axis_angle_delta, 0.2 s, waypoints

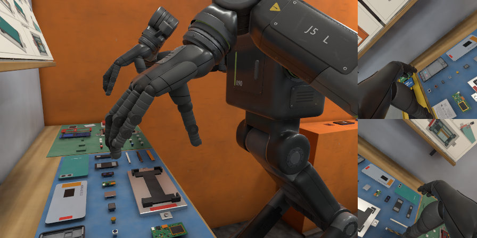R 431 -61 236, 0 0 -100, 100 0 0, 96, tips 15 -12 123, 21 106 124, 4 106 125, -13 107 122, -28 104 102. L 431 319 206, 0 0 -100, -100 0 0, 96, tips 15 12 123, 21 -106 124, 4 -106 125, -13 -107 122, -28 -104 102. Base. Camera 503 635 316, -30 -93 -23, -95 30 3

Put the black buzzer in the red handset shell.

right position: 0.2 0.1 -0.1; rotation: -0.28 0.96 -0.04 0.1
left position: 0.2 0.0 -0.1; rotation: -0.56 0.82 -0.13 0.1
base: 0.0 0.0 0.0
